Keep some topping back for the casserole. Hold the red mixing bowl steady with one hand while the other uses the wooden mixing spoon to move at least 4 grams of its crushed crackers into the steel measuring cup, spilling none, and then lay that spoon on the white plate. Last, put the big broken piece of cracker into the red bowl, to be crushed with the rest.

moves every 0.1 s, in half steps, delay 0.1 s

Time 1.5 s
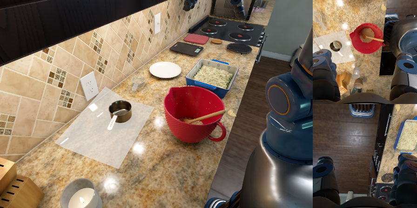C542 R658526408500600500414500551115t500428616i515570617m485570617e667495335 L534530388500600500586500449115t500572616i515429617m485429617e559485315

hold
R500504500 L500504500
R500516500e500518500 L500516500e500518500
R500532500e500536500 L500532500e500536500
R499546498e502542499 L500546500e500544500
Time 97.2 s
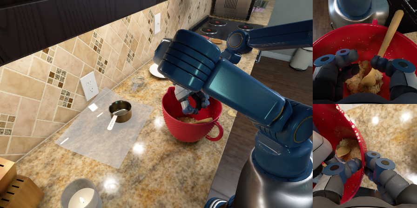C542 R543609396457590496552529580002t500483614i515507619m485509616e616537343 L533609370554563444433491426020t500522608i515479609m485479609e510542330

hold
hold
hold
hold
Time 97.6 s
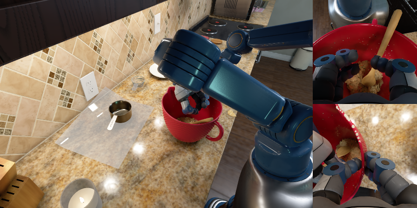C542 R543609396457590496552529580002t500483614i515507619m485509616e616537343 L533609370554563444433491426020t500522608i515479609m485479609e510542330

hold
hold
hold
Rt500501500
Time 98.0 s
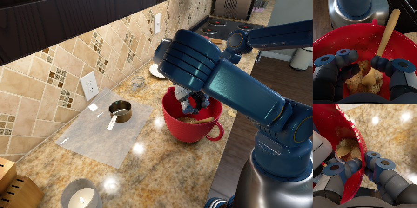C542 R543609396457590496552529580002t500483614i515507619m485509616e616537343 L533609370554563444433491426020t500522608i515479609m485479609e510542330

Ri499497499
hold
hold
Ri500498499
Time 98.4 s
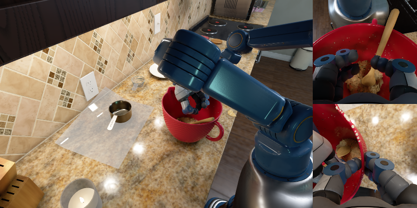C542 R543609396457590496552529580002t500483615i515506619m485509616e616537343 L533609370554563444433491426020t500522608i515479609m485479609e510542330

Rm500499502
Rt500501500i500499500m500500503
hold
hold
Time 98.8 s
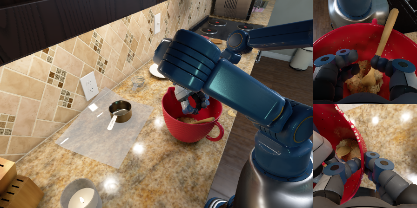C542 R543609396457590496552529580002t500483615i515507619m485509618e616537343 L533609370554563444433491426020t500522608i515479609m485479609e510542330

Ri500499500
hold
hold
hold
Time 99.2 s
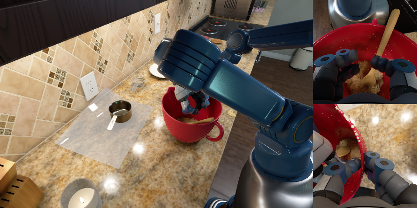C542 R543609396457590496552529580002t500483615i515506619m485509619e616537343 L533609370554563444433491426020t500522608i515479609m485479609e510542330

Ri500501500
Rt500500499m500501500
Rt500499500
Ri499502501
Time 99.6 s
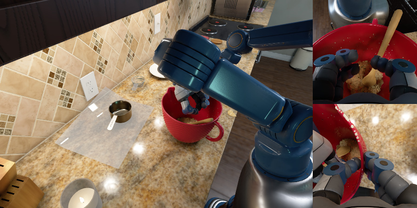C542 R543609396457590496552529580002t500482615i515506619m485509619e616537343 L533609370554563444433491426020t500522608i515479609m485479609e510542330

hold
Rt500501500i500503501
Ri500501501
Rt500503499i501499500m500499500
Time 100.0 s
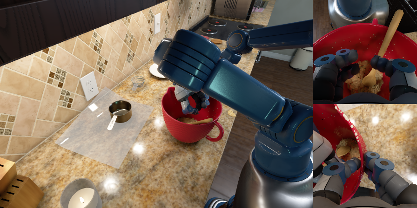C542 R543609396457590496552529580004t500482616i515507619m485510619e616537343 L533609370554563444433491426020t500522608i515479609m485479609e510542330

hold
Rt500503500i500503501m500503500
Rt500503500i500506498m500503498
Rt500504500i500509497
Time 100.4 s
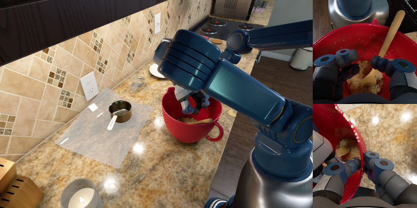C542 R543609396457590496552529580003t500483616i515506619m485510618e616537343 L533609370554563444433491426020t500522608i515479609m485479609e510542330

Ri500508498m500503500
Ri500505499m500503500
Rt500503499i500503501
Rm500501500
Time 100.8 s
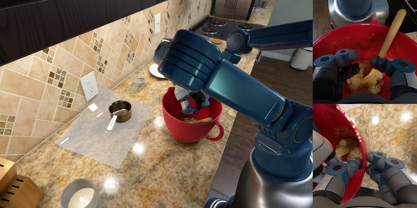C542 R543609396457590496552529580005t500485616i515513616m485513617e616537343 L533609370554563444433491426020t500522608i515479609m485479609e510542330

hold
hold
hold
hold
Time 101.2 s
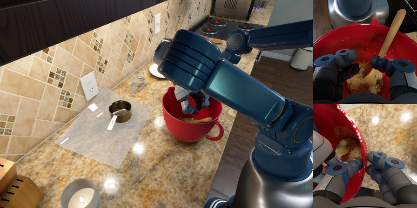C542 R543609396457590496552529580005t500486616i515513617m485513617e616537343 L533609370554563444433491426020t500522608i515479609m485479609e510542330

hold
Rt500501499
hold
hold
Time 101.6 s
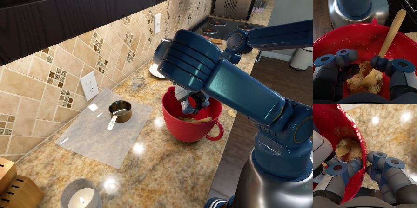C542 R543609396457590496552529580005t500486616i515513617m485513617e616537343 L533609370554563444433491426020t500522608i515479609m485479609e510542330

hold
hold
hold
hold
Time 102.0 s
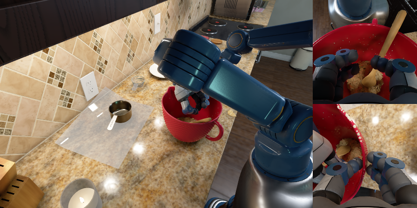C542 R543609396457590496552529580005t500485616i515513617m485513617e616537343 L533609370554563444433491426020t500522608i515479609m485479609e510542330

hold
Rt500501499
hold
hold
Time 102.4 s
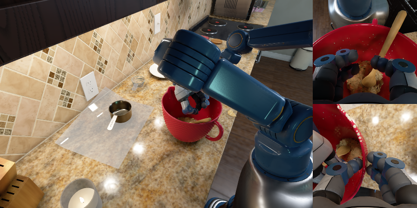C542 R543609396457590496552529580005t500485616i515513617m485513617e616537343 L533609370554563444433491426020t500522608i515479609m485479609e510542330

Rt500501500
hold
Rt500501500
hold
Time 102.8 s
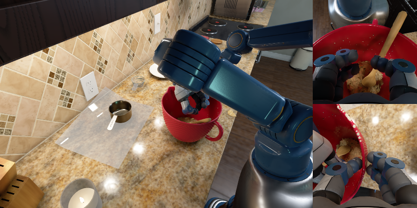C542 R543609396457590496552529580006t500485616i515513617m485513617e616537343 L533609370554563444433491426020t500522608i515479609m485479609e510542330

hold
hold
hold
hold
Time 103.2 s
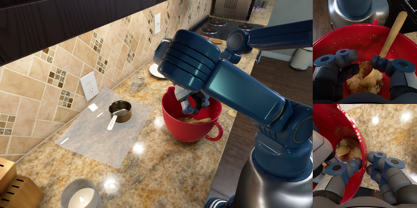C542 R543609396457590496552529580006t500485616i515513617m485513617e616537343 L533609370554563444433491426020t500522608i515479609m485479609e510542330

hold
hold
hold
hold
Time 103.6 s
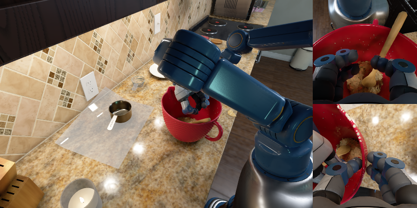C542 R543609396457590496552529580006t500485616i515513617m485513617e616537343 L533609370554563444433491426020t500522608i515479609m485479609e510542330

Rt500502499
hold
hold
hold
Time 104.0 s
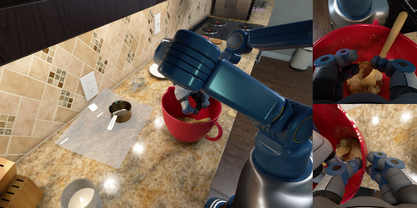C542 R543609396457590496552529580006t500485616i515513617m485513617e616537343 L533609370554563444433491426020t500522608i515479609m485479609e510542330

hold
hold
hold
hold
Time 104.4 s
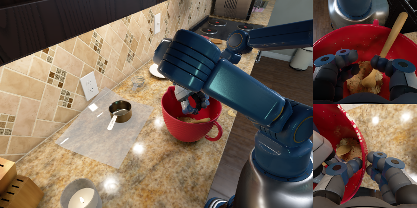C542 R543609396457590496552529580006t500485616i515513617m485513617e616537343 L533609370554563444433491426020t500522608i515479609m485479609e510542330

Rt500502499
hold
hold
hold
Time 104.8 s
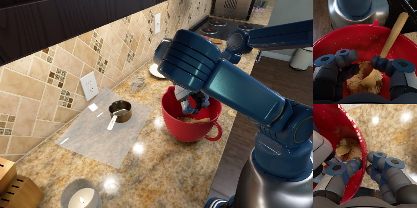C542 R543609396457590496552529580006t500485616i515513617m485513617e616537343 L533609370554563444433491426020t500522608i515479609m485479609e510542330

hold
hold
hold
hold
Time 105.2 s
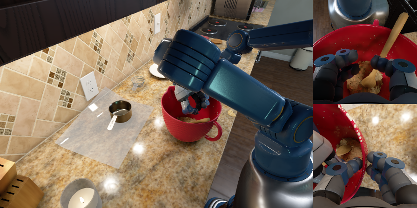C542 R543609396457590496552529580006t500485616i515513617m485513617e616537343 L533609370554563444433491426020t500522608i515479609m485479609e510542330

hold
hold
hold
hold
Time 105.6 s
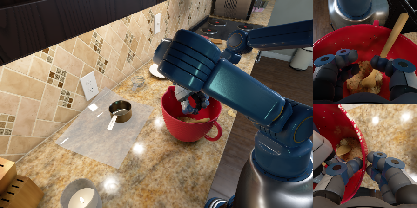C542 R543609396457590496552529580006t500485616i515513617m485513617e616537343 L533609370554563444433491426020t500522608i515479609m485479609e510542330

hold
hold
hold
hold
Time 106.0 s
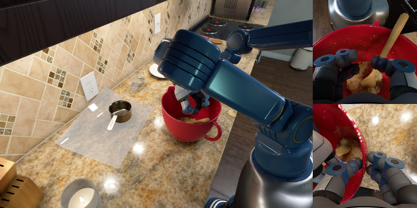C542 R543609396457590496552529580006t500485616i515513617m485513617e616537343 L533609370554563444433491426020t500522608i515479609m485479609e510542330

hold
hold
hold
hold
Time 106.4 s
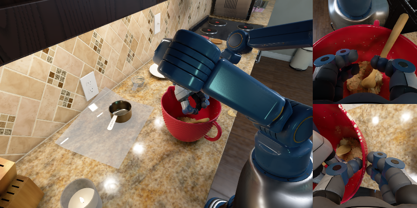C542 R543609396457590496552529580006t500485616i515513617m485513617e616537343 L533609370554563444433491426020t500522608i515479609m485479609e510542330

hold
hold
hold
Rt500501499
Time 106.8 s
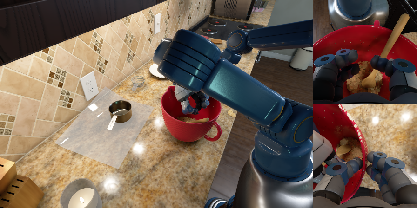C542 R543609396457590496552529580006t500485616i515513617m485513617e616537343 L533609370554563444433491426020t500522608i515479609m485479609e510542330

hold
hold
hold
hold
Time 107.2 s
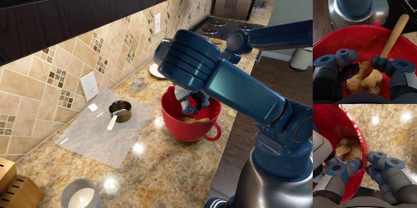C542 R543609396457590496552529580006t500485616i515513617m485513617e616537343 L533609370554563444433491426020t500522608i515479609m485479609e510542330

hold
hold
Rt500501500
hold
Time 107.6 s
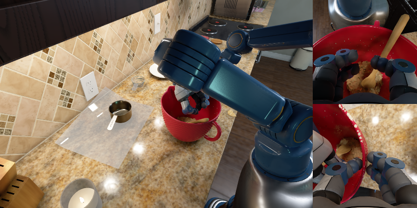C542 R543609396457590496552529580006t500485615i515513617m485513617e616537343 L533609370554563444433491426020t500522608i515479609m485479609e510542330

hold
hold
Rt500502500
hold
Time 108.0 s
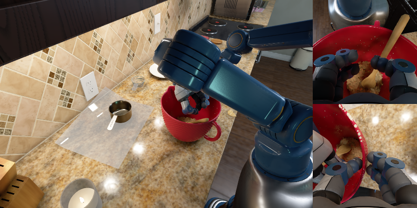C542 R543609396457590496552529580006t500485616i515513617m485513617e616537343 L533609370554563444433491426020t500522608i515479609m485479609e510542330

hold
hold
hold
Rt500501499
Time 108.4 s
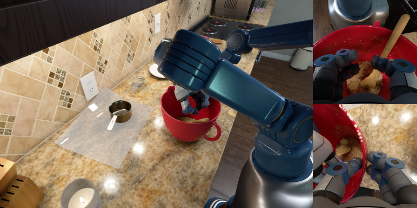C542 R543609396457590496552529580005t500485616i515513617m485513617e616537343 L533609370554563444433491426020t500522608i515479609m485479609e510542330

hold
hold
hold
hold
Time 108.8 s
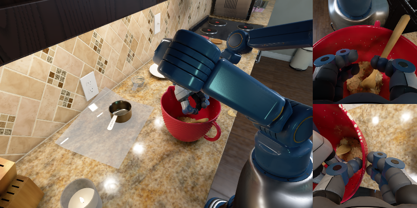C542 R543609396457590496552529580006t500485616i515513617m485513617e616537343 L533609370554563444433491426020t500522608i515479609m485479609e510542330

hold
Rt500501499
hold
hold
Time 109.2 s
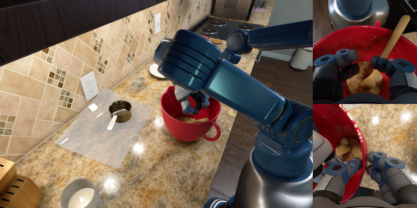C542 R543609396457590496552529580006t500485616i515513617m485513617e616537343 L533609370554563444433491426020t500522608i515479609m485479609e510542330

hold
hold
hold
hold
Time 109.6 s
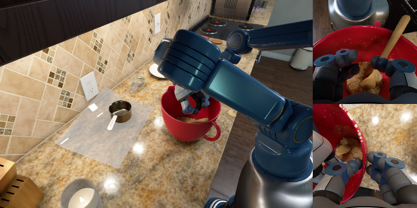C542 R543609396457590496552529580006t500485616i515513617m485513617e616537343 L533609370554563444433491426020t500522608i515479609m485479609e510542330

hold
hold
hold
hold
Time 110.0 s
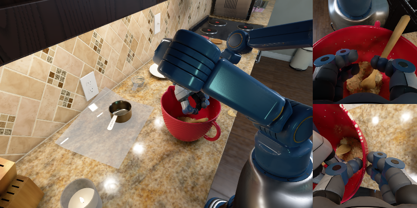C542 R543609396457590496552529580006t500485616i515513617m485513617e616537343 L533609370554563444433491426020t500522608i515479609m485479609e510542330

hold
hold
hold
Rt500501500
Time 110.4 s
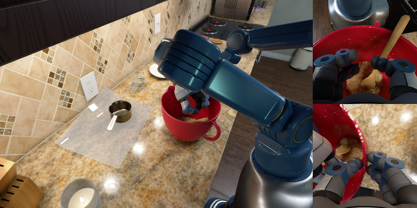C542 R543609396457590496552529580005t500485616i515513617m485513617e616537343 L533609370554563444433491426020t500522608i515479609m485479609e510542330

hold
L498500497500506500500
L492502493500512497500
L489504489504518495500
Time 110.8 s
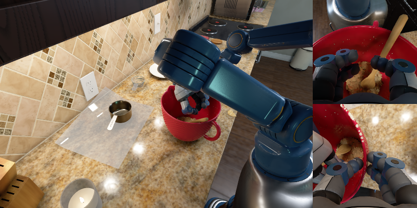C542 R543609396457590496552529580005t500486616i515513617m485513617e616537343 L533609369552563442431492428020t500522608i515479609m485479609e510542331

L485506487507526492500
L482506484505530491500e500498510
Rt500499500 L482506484505532491500e509484515
L486508483504530492500e513480513
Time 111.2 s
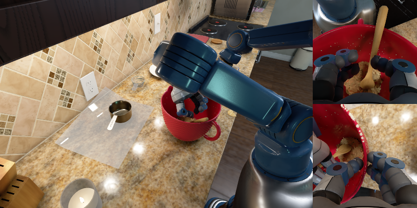C542 R543609396457590496552529580005t500486616i515513617m485513617e616537343 L529611366544562435418499443020t500522608i515479609m485479609e509544331

L491510482505524494500e508488507
L498512481504514495500e502494496
L505514481502506499500e499500493
L511514484
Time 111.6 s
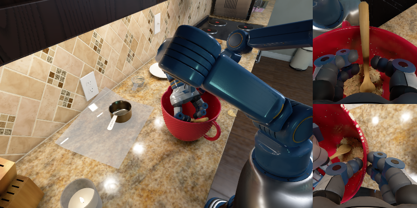C542 R543609396457590496552529580006t500485616i515513617m485513617e616537343 L528613362537562431410505456020t500522608i515479609m485479609e510541333

L509510488
L507506492
hold
hold
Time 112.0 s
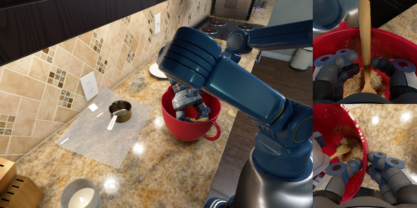C542 R543609396457590496552529580006t500485616i515513617m485513617e616537343 L530615360536563431410504457020t500522608i515479609m485479609e510541331

L500500500
hold
hold
Lt500495500i500505500m500505500
hold
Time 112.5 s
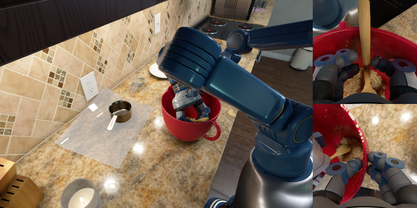C542 R543609396457590496552529580006t500485616i515513617m485513617e616537343 L530616360536563431410504457020t500522608i515479609m485479609e510541331

Li500505500m500505500
Lt500499499i500501499m500501499
Lt500497498i500502498m500502498
Lt500496497i500504498m500504498
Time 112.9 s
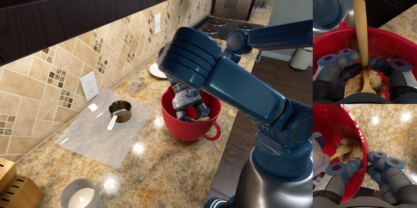C542 R543609396457590496552529580006t500485616i515513617m485513617e616537343 L530616360536563431410504457012t500518608i515483610m485483609e510541331

Lt500495497i500504498m500504498
hold
Li500504498
hold
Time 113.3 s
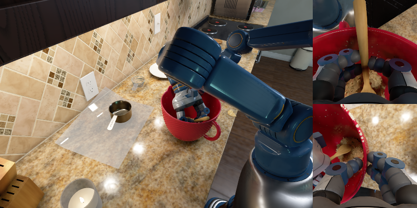C542 R543609396457590496552529580006t500485616i515513617m485513617e616537343 L530616360536563431410504457009t500516607i515484609m485485608e510541331

Lt500497498
hold
Li500503499
hold
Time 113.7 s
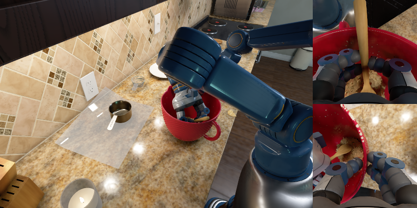C542 R543609396457590496552529580006t500485616i515513617m485513617e616537343 L530616360536563431410504457009t500516607i515485609m485485608e510541331

hold
hold
Lt500497499
hold
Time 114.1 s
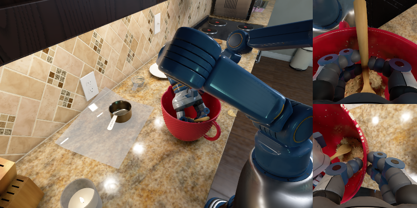C542 R543609396457590496552529580006t500485616i515513617m485513617e616537343 L530616360536562431410504457009t500516607i515484609m485485608e510541331

hold
hold
L500492503
L498486504500498500500
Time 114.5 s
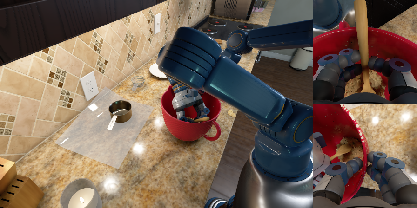C542 R543609396457590496552529580006t500485616i515513617m485513617e616537343 L530616360536562431410504457009t500516607i515485609m485485608e510541331

L502486506498494501500
L508488507498490501500
L511488507498488501500t500498499i500502499m500502499
L509490505497490502500
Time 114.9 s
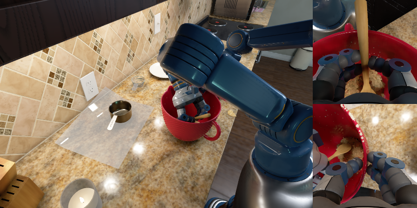C542 R543609396457590496552529580006t500485616i515513617m485513617e616537343 L530613361539562432412503453009t500516607i515485609m485485608e511540331

L507494502498494501500
hold
hold
R502500499498502504500t500502500i500498502m500498502
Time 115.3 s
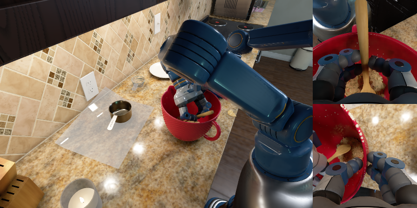C542 R543609396457590496552529580006t500485616i515513617m485513617e616537343 L532611362542562433414502448010t500517608i515485609m485485609e512539331

R502500499495506506500t500505500i500495502m500494502
R503498500493508508500i500494501m500493501
R502498499493508508500i500494499
R500500497493508508500t500499499i500495499m500499499
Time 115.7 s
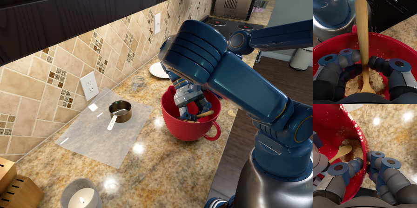C542 R543609396453588495554533578002t500487616i515511620m485512621e617536344 L532611362542562433414502448010t500517608i515485609m485485609e512539331

R499500498495506506500t500504497i500499499m500497498
Rt500506497i500498499m500495498
Rt500507497i500500499m500495498
Ri500499499
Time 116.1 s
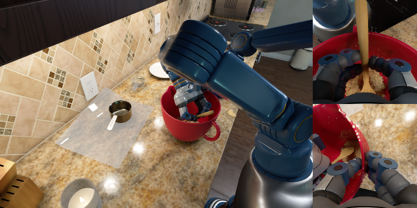C542 R543609396449586494555538574001t500486616i515509619m485512620e619536345 L532611362542562433414502448010t500517608i515485609m485485609e512539331

hold
hold
L508492494488494504500
L519484488475488507500
L520482487471488505500
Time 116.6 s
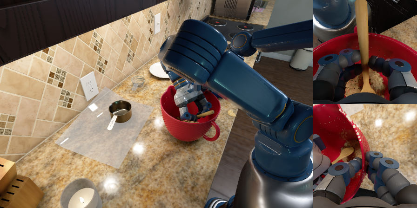C542 R543609396449586494555538574001t500487617i515509619m485511621e619536345 L532611361542560432415499447010t500517608i515485609m485485609e513538332

L513482487473488501500
L507482487473490498500
L505486486475490497500
L501500492483494498500
